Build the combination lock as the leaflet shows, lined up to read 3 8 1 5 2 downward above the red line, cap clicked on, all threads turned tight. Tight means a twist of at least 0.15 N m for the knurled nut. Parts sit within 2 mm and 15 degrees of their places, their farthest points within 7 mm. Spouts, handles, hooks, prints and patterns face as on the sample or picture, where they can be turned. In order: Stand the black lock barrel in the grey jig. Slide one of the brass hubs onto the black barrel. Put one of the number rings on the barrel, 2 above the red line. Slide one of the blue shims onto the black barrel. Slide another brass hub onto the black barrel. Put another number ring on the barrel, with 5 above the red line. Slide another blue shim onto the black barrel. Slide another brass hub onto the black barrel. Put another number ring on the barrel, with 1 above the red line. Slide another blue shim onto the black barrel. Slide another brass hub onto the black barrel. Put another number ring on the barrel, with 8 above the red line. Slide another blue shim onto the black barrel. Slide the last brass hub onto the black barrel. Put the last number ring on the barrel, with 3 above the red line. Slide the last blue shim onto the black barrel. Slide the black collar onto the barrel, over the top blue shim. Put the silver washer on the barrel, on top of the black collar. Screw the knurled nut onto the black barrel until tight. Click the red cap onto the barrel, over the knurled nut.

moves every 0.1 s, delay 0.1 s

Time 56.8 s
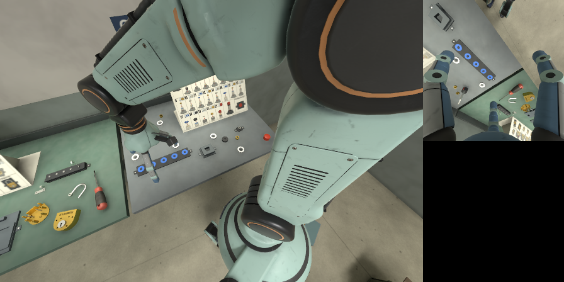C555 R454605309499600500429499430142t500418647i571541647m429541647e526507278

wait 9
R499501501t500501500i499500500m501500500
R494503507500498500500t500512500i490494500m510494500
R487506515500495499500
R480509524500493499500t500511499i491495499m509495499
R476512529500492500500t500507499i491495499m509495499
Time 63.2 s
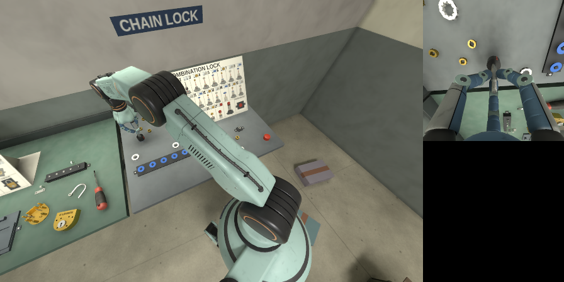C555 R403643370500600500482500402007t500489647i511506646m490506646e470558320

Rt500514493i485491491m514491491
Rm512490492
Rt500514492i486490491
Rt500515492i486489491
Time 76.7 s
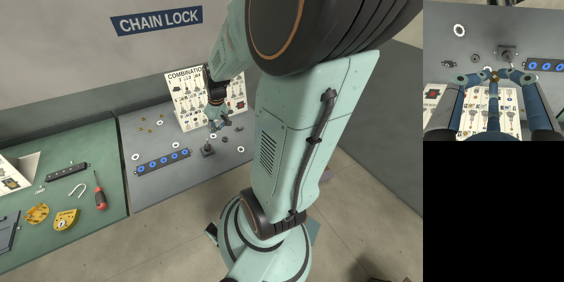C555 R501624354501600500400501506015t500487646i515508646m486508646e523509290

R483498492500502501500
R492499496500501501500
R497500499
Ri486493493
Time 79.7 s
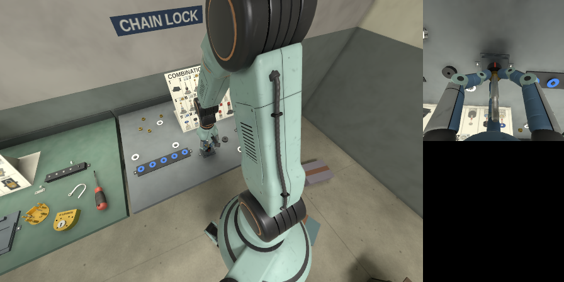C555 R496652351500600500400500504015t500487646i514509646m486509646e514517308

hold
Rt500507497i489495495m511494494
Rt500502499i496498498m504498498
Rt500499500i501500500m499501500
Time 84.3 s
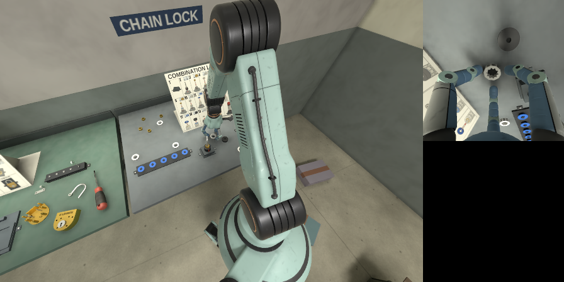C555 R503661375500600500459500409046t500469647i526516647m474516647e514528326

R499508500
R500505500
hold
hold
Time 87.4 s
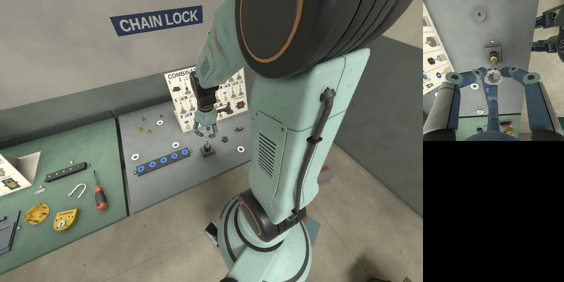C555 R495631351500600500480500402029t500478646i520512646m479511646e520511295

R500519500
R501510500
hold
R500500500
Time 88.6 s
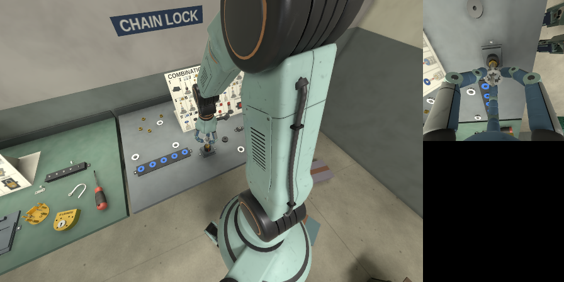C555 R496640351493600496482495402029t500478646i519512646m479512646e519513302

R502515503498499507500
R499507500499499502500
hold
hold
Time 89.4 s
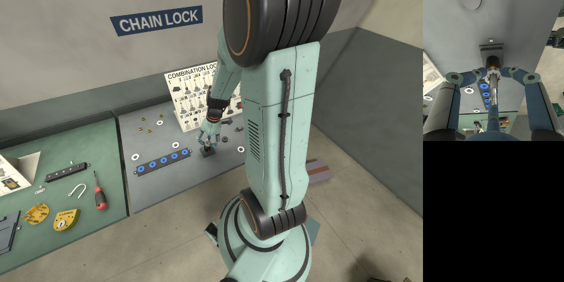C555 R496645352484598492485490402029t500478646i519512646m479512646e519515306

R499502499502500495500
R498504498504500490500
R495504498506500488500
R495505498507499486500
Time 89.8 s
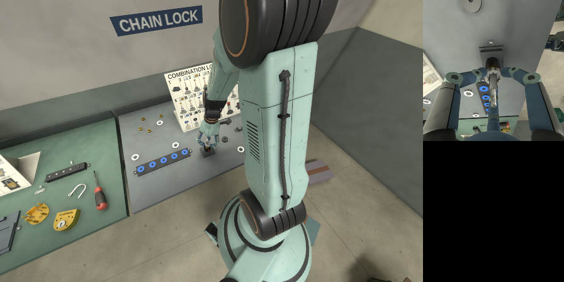C555 R496646351493600496484495401029t500479646i520512646m480512646e516515305

R495505498507499485500
R495505498507500486500
R496504499506500489500
R498503500504500493500
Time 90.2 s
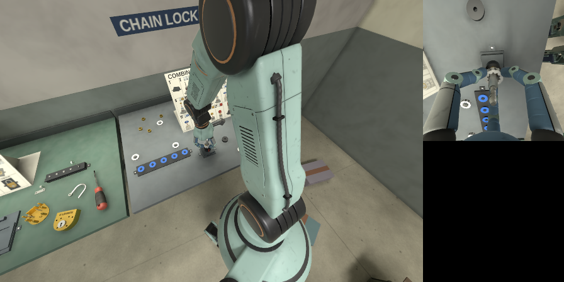C555 R494649351515599506485508401029t500479646i520512646m480512646e510517305

R501502501502500497500
R504502501500500500500
R505502501497500505500
R504503501495500509500
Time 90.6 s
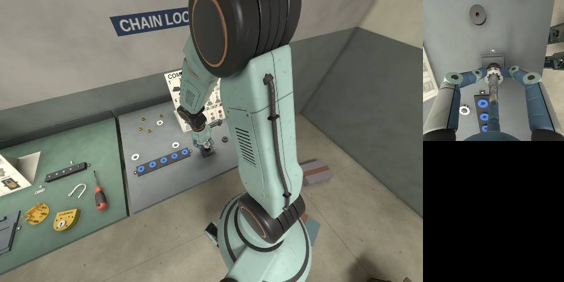C555 R495649351518598509485511402029t500479646i520512646m480512646e510517305

R503503501495500511500
R502503501495500512500
R501502501496500508500
hold
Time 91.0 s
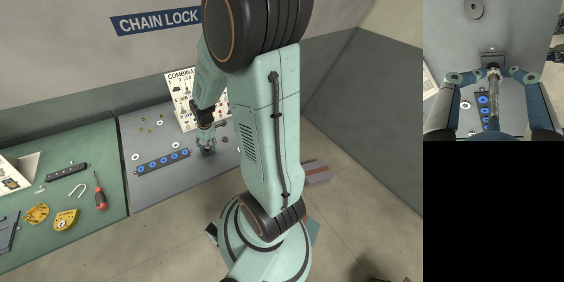C555 R496651351503600501485502401029t500479646i520512646m480512646e513517307

R500500500
hold
hold
R500502500
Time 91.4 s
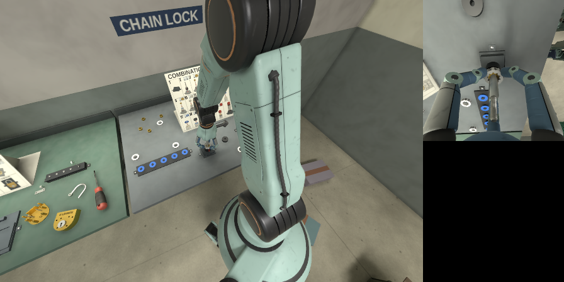C555 R496651351500600500485500401029t500479646i520512646m480512646e514517308

R499504499i480491490m520490489
hold
hold
R500500500
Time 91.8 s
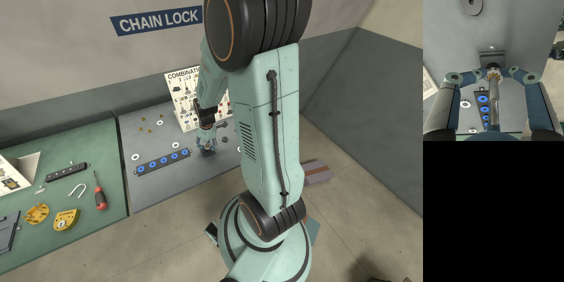C555 R495652351500600500485500401029t500479646i519512646m480512646e513517308

hold
Rt500510496i485493494m515492493
Rt500504499i495497498m505497498
Rt500499500i501500500m499501500
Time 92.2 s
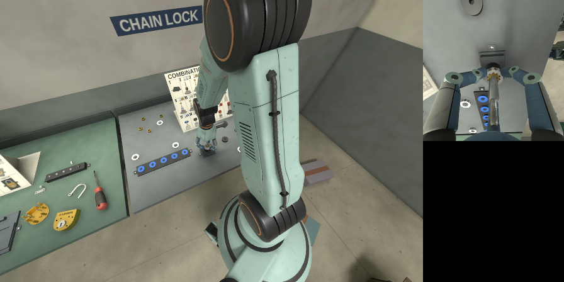C555 R495652351500600500485500401030t500478646i520512647m479512646e513517308

Rt500497500i503502500m498502500
Rt500496500i504502500m497502500
hold
Rt500497500
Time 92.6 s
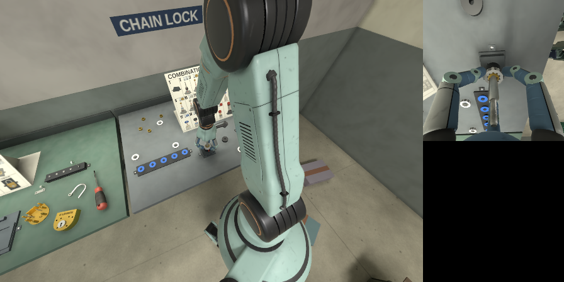C555 R495652351500600500485500401037t500475647i523514647m477514646e513517308

Rt500498500
Rt500498500
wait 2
R500490500
R500478500
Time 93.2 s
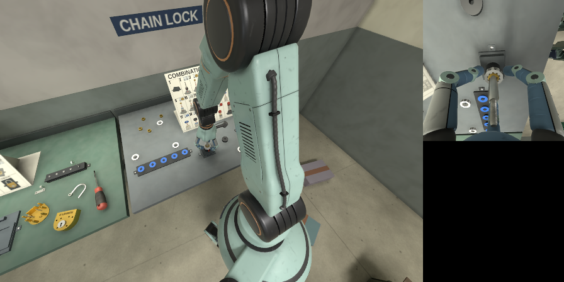C555 R495652351501600500485500401041t500472647i524515647m476514646e514517307

R500464500500501501500
R500453500
R500453500500500500500
R498463500500501499500
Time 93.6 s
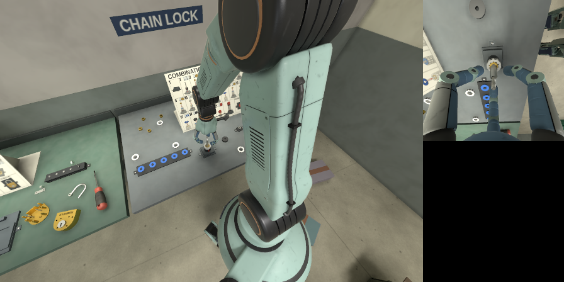C555 R495637351499600500484500401041t500472647i524515647m476514646e519512297

R490479498500505499500
R481497496500509500500
R470516494500515500500
R462530493500520500500
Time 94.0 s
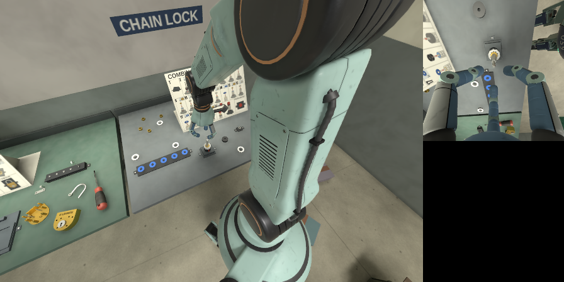C555 R490628350500600501474501403041t500472647i524515647m476514646e519510293

R458541494500521501500
R460545495500519501500
R467543497500515501500
R474538499500511501500
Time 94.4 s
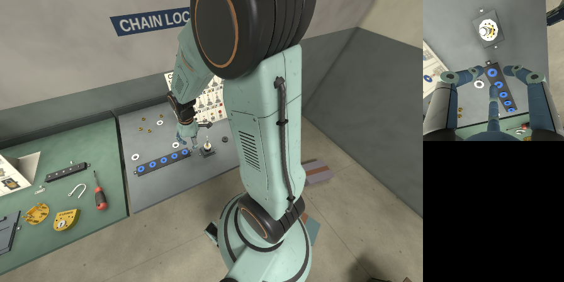C555 R474643348500600500450500414041t500472647i524515647m476514646e509516302

R483527500500507501500
R490518500500504501500
R496509500
R499503500
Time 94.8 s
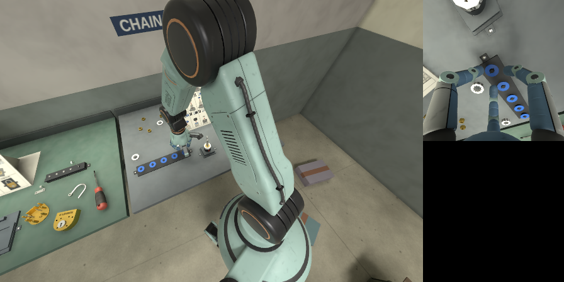C555 R466656348500600500440500420041t500472647i524515647m476514646e499524310

hold
hold
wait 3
R500505502
R500510503
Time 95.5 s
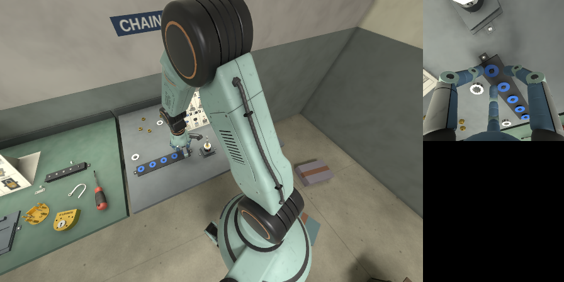C555 R465656348500600500439500420041t500472647i524515647m476514646e499524310

R500511502
R500510501
hold
hold
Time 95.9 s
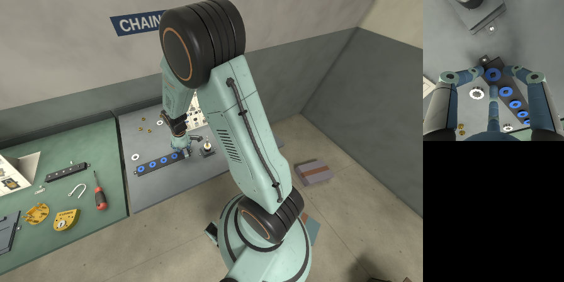C555 R465661349500600500439500420041t500472647i524515647m476514646e497527313

R500500500
hold
Rt500505500i495497500m504498500
hold
Rt500505500m504498500
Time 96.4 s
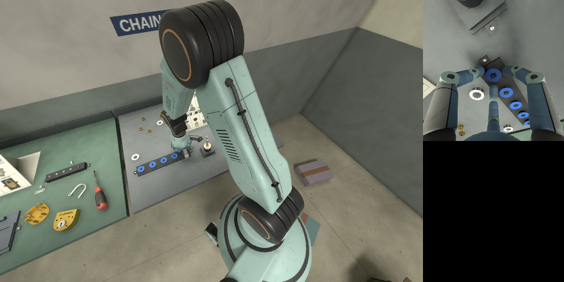C555 R465661349500600500439500420035t500475647i521513647m478513646e497527313

Rt500505500i495497500m504497500
Rt500505500i495497500m504497500
Rt500505500i495497500
Rt500505500i495497500m504498500
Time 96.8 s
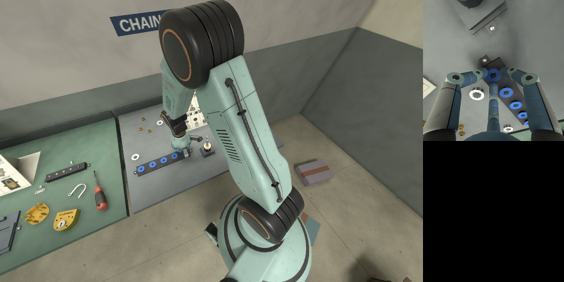C555 R465661349500600500439500420024t500481647i516510647m482510646e497527313

Rt500500499i499499500m504498500
Rt500503499i496497498m503498499
Rt500507497i490494495m508495496
Rt500508497i490494495m508495496
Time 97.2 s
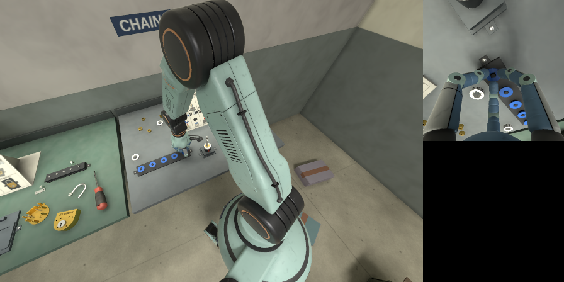C555 R465661349500600500439500420018t500483646i514508647m485509646e497527313

Rt500507497i489493494m509494495
Rt500508497i488493494m511494495
Rt500509496i487492493m512493494
Rt500510495i486492492m513493493
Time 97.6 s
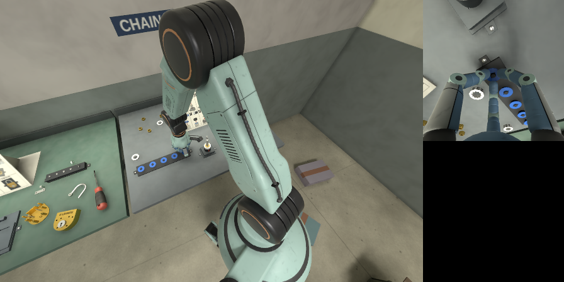C555 R465661349500600500439500420017t500485646i514509646m485509646e497527313

R500500500
R500492500
R501481500500501499500t500508496i488492493m511494494
R507467501500504500500t500506498i490494495m509495496
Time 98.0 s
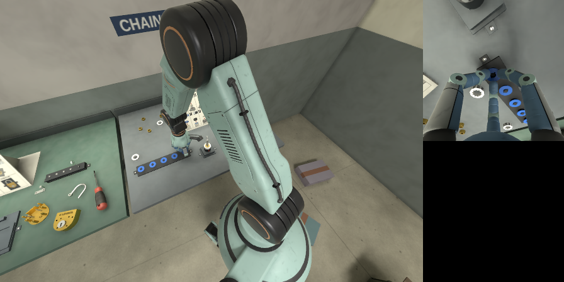C555 R466658348500600500439500421017t500485646i514509646m485509646e498526312

R514457502500508500500
R522451504500513500500t500507497i489493494m509495495
R528450504500516499500t500508496i488492493m511494494
R533452504500518499500t500509495i487492492m512493493
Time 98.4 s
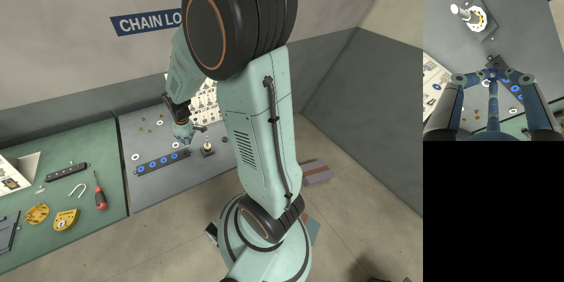C555 R475636350500600500426500433017t500485646i514508646m485508646e511514300

R536458503500518499500t500510495i486491492m513493493
R537469503500517500500
R535483502500514500500
R527492502499510499500
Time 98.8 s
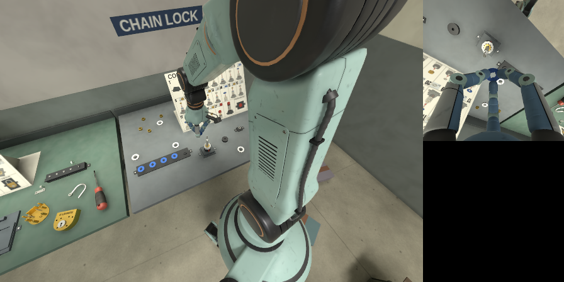C555 R490623351499600501412499453017t500484646i513508646m485508646e522509289

R518497502499507499500
R509499501t500508496i488493493m511494494
Rt500507497i490494495m509495495
hold
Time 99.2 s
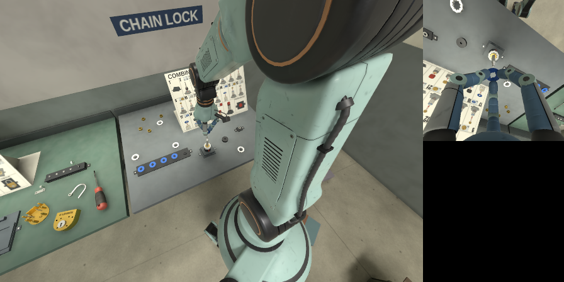C555 R495622351500600500409500459017t500484646i513508646m485508646e523508288

hold
hold
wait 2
R500507500500501500500
R499514499500502500500
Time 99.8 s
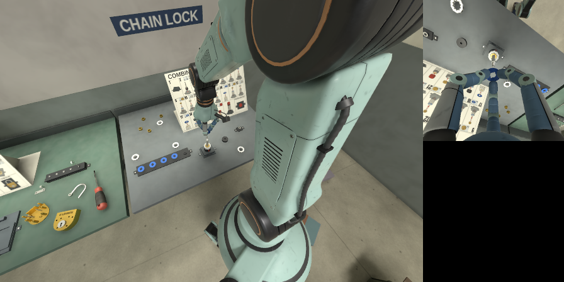C555 R495622351500600500409500459017t500484646i513508647m485508646e523509289

R499520499
R500524500
R500524500
R500521500
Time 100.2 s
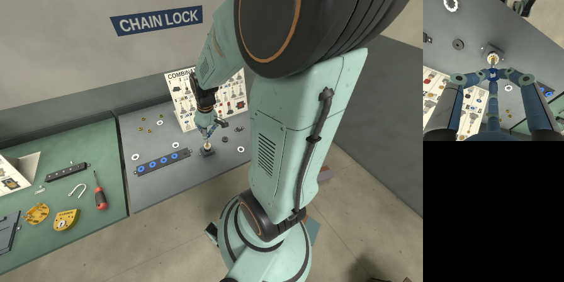C555 R495631351500600500408500460017t500484646i513508647m485508646e520511294

R500517499
R500512499
R500506500
hold
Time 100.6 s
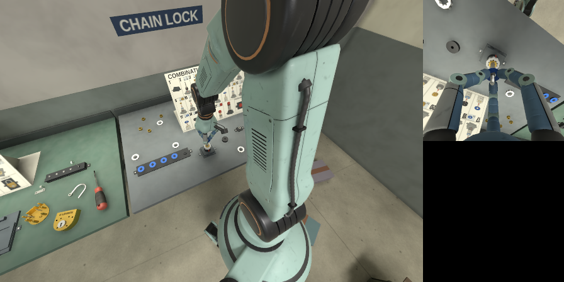C555 R495638351500600500408500460017t500484646i513508647m485508646e518512298

hold
R500505500
R500510500
R500514500
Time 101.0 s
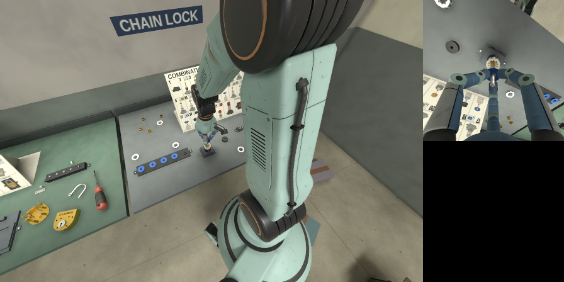C555 R495639351500600500408500460017t500484646i513508647m485508646e518512299

R500516500
R500516499
R500515499
R500512500
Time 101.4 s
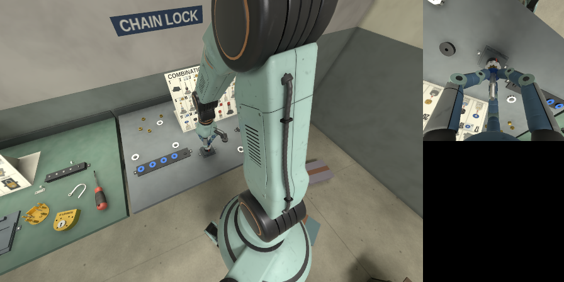C555 R495646351500600500408500460017t500484646i513508647m485508646e515515304

R500508500
R500504500
hold
hold
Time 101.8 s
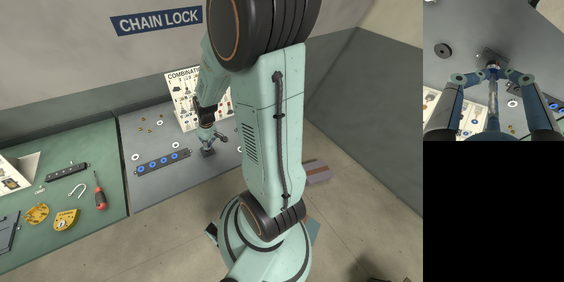C555 R495649351500600500408500460017t500484646i513508647m485508646e514516306

hold
Rt500504498i494496496m506497497
Rt500499500i500499499m501500499
Rt500495500i504502500m498502500
Rt500494500i505502500m497502500
Rm497502501
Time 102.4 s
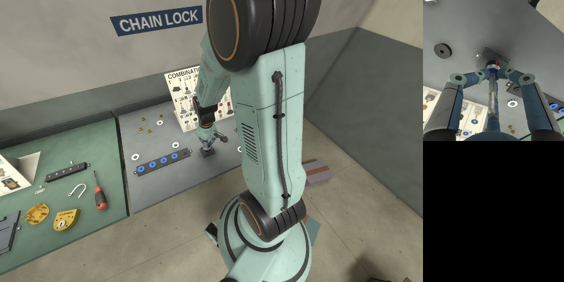C555 R495649351500600500408500460020t500482646i515509646m484509646e514516306

Rt500498500
hold
hold
R500493500
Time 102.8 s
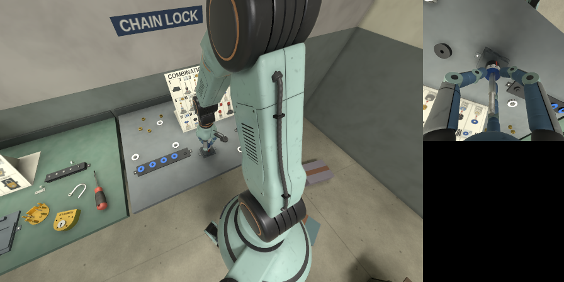C555 R495649351500600500408500460026t500478646i518510646m482510647e514516306

R500485500
R500475500
R500468500
R500466500
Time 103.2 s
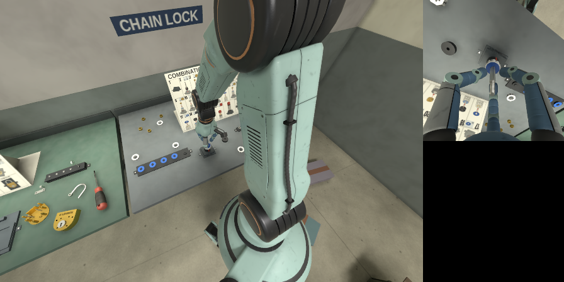C555 R495639351500600500408500460026t500478646i518510646m482510647e518512299

R500468500
R500473500
R500478501
R500485501
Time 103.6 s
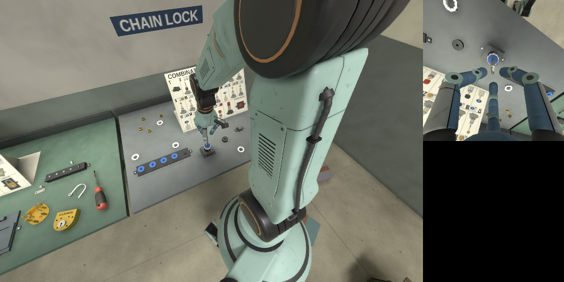C555 R495628351500600500408500460026t500478646i518510646m482510647e521510292

R500490500
R500496500
hold
hold
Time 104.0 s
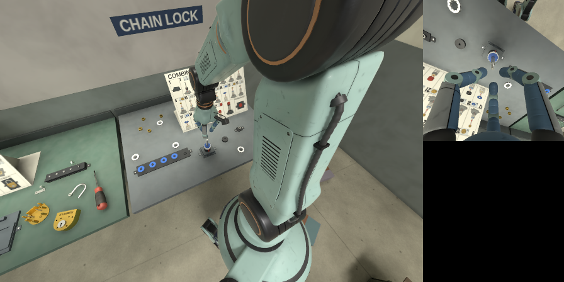C555 R495624351500600500408500460026t500478646i518510646m482510647e523509289

B501502498
B504506491
B508513481
B512519472
